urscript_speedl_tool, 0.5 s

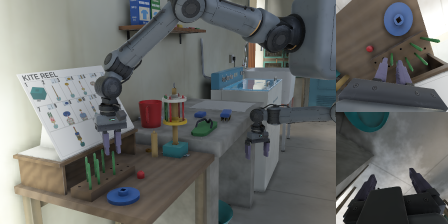R 432 549 1494, 0 100 0, 95 0 31, 94. L -193 330 986, 0 100 0, -92 0 -38, 26. Base. Camera 1147, -1 21 98, 100 3 0

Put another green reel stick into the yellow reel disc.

speedl(in_tool([0.000, 0.000, 0.000, 0.00, 0.00, 0.00]), a=5) # right
rq_move(0) # right
speedl(in_tool([-0.001, 0.000, 0.004, 0.00, 0.00, 0.00]), a=5) # left
rq_move(254) # left
set_base([0.000, 0.000, 0.000])
